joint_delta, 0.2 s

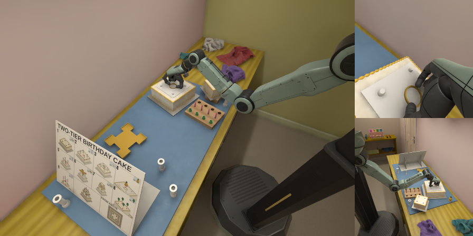R joints -29 31 87 9 -79 -11, 654 379 105, 3 4 -100, 74 67 5, 26, tips 22 26 129, 22 88 131, 8 54 76, -13 51 68. Torso joints 618. Base. Camera -168 654 790, 62 -23 -75, -35 -94 -1

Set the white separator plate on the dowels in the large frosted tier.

R500499499500502500503t500498500i500502500m500500501r500500500 B500500500
